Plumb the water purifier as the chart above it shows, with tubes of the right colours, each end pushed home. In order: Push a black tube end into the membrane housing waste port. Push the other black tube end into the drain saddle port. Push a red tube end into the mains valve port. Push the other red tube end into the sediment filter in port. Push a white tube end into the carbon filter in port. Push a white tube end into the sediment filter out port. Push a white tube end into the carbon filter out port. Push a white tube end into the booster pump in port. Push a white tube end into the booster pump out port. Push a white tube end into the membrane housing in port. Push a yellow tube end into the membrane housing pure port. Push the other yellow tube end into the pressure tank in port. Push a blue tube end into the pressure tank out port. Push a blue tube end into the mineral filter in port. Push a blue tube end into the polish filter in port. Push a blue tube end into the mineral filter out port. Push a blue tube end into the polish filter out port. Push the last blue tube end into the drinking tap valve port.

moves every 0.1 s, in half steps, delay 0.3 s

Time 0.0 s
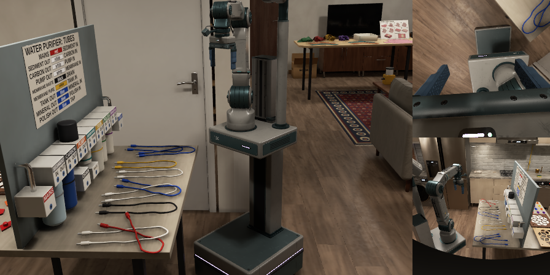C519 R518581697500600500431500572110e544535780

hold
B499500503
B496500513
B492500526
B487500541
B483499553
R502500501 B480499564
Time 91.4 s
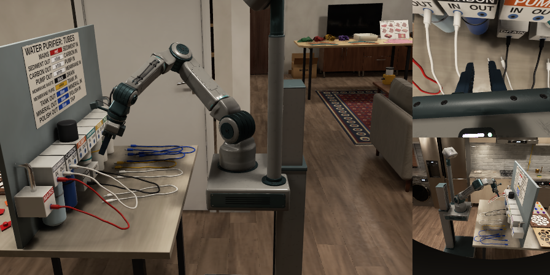C519 R406641611458590494486500599023e474567690

R501610508503482492500e458560513
R498602505502486495500e459556506
R496590502501490497500e464552502
R494572500501494497500e470542500
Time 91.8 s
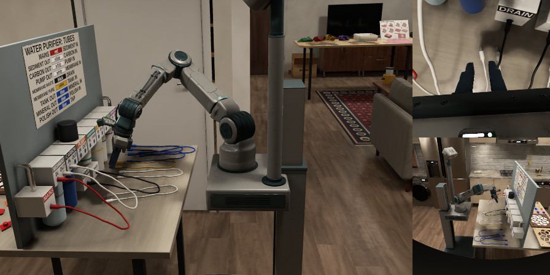C519 R409662616465593490472500596023e468578695

R496550500501496497500
R497524499
R500508500
hold
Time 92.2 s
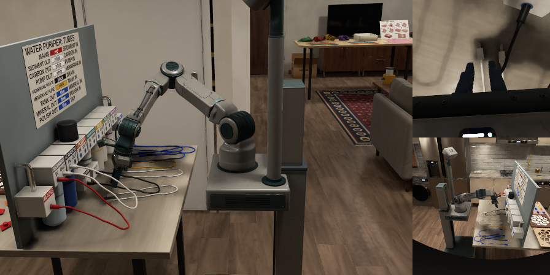C519 R408679616468594488465500594023e461587695

hold
hold
hold
R493518494
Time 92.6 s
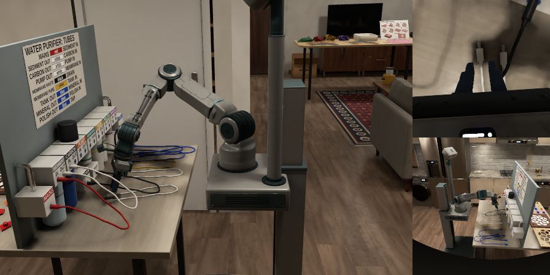C519 R408681616468594488465500594023e461588695

R485538491
R480548489501498502500
R484544492e477536492
R489534494
R492528497
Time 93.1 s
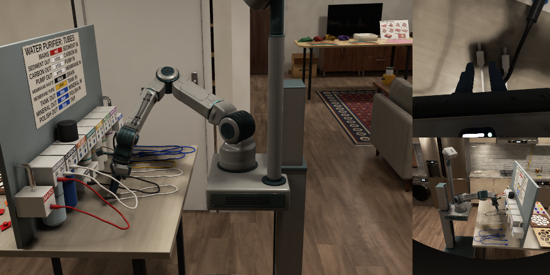C519 R406686615468594488465500594023e459590693

R495514498498500501500
hold
R500500500
hold
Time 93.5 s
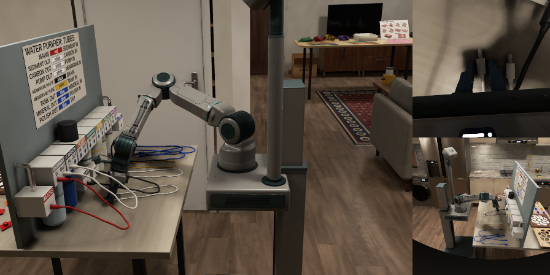C519 R404692614468594488464500593023e455596692

hold
R500500500500500500476
hold
hold
hold
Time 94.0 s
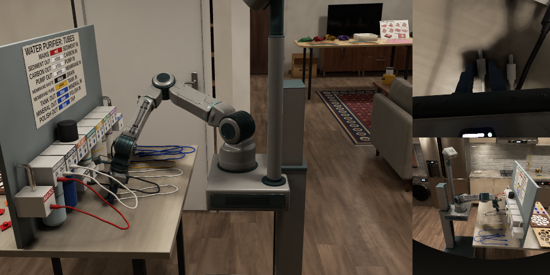C519 R404692614468594487464500593023e455596692

R506488500
R517468499
R535446496500504500500
R552430495500508500500e532444504
R568424491500514500500e538438503
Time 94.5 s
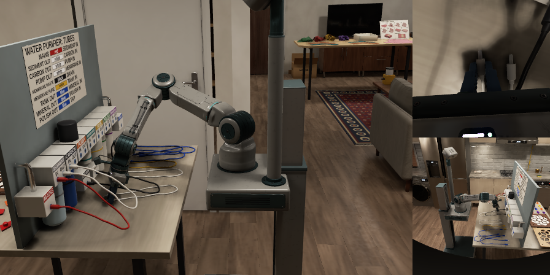C519 R405691614468594487464500593012e456594692

R575422492500516500500
R574420490500518500500
R569414488500522500500
R542410480500524500500e539438479
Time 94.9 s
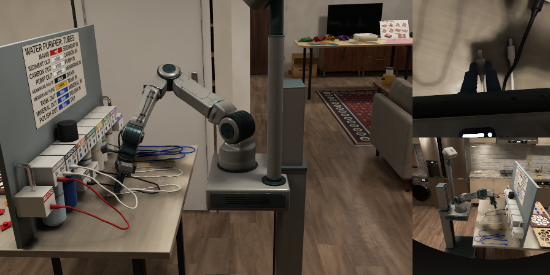C519 R416677613466594490471500596012e463581693

R502410473500524500500
R459420470499522498500
R427436472498522501500e480488458
R407454481498522501500e466506460
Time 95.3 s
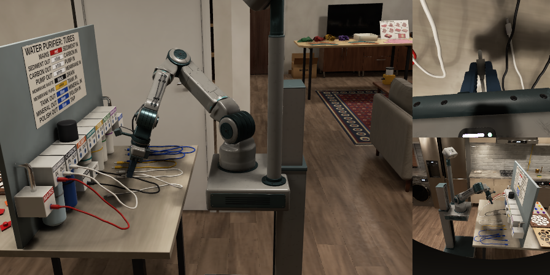C519 R427660610465593495485499599012e472568688

R396472490500520500500e458516463
R397484498500516500500e458522468
R406494505501512502500e463526474
R421498509501508502500e471524482
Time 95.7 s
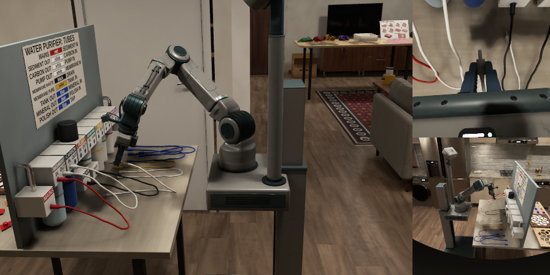C519 R411648605465593500501500600012e466568681

R438500507e476522489
R458500504
hold
hold
